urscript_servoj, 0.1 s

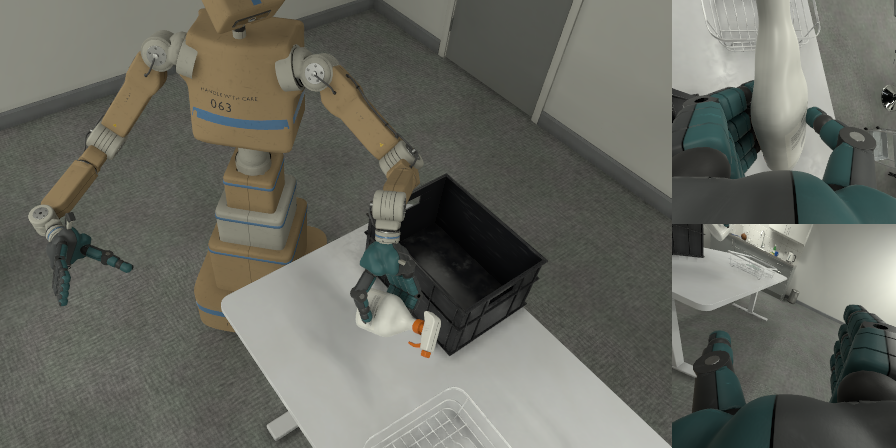R joints 19 33 63 121 -64 -26, 640 -274 124, 56 82 -7, 78 -50 37, 156, tips 0 -96 181, 43 93 184, 14 93 184, -14 93 184, -43 93 184. L joints 31 55 87 -133 81 -48, 668 525 233, 58 8 -81, 50 -82 27, 54, tips 0 44 180, 43 -36 184, 14 -36 184, -14 -36 184, -43 -36 184. Torso joints 481. Camera 1491 508 1458, -66 -9 -75, -17 98 4
servoj([0.3358, 0.5822, 1.1067, 2.1139, -1.1199, -0.4550]) # right
rq_move(0) # right
set_thumb([0.000, -0.096, 0.181]) # right
set_index([0.043, 0.093, 0.184]) # right
set_middle([0.014, 0.093, 0.184]) # right
set_ring([-0.014, 0.093, 0.184]) # right
set_little([-0.043, 0.093, 0.184]) # right
servoj([0.5400, 0.9587, 1.5261, -2.3249, 1.4160, -0.8399]) # left
rq_move(167) # left
set_thumb([0.000, 0.044, 0.180]) # left
set_index([0.043, -0.036, 0.184]) # left
set_middle([0.014, -0.036, 0.184]) # left
set_ring([-0.014, -0.036, 0.184]) # left
set_little([-0.043, -0.036, 0.184]) # left
set_torso([0.481])

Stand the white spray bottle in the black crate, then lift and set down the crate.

servoj([0.3356, 0.5817, 1.1078, 2.1121, -1.1182, -0.4540]) # right
servoj([0.4787, 1.0191, 1.6841, -2.2549, 1.3757, -0.8662]) # left
rq_move(191) # left
set_thumb([0.000, 0.020, 0.175]) # left
set_index([0.043, -0.024, 0.181]) # left
set_middle([0.014, -0.024, 0.181]) # left
set_ring([-0.014, -0.024, 0.181]) # left
set_little([-0.043, -0.024, 0.181]) # left
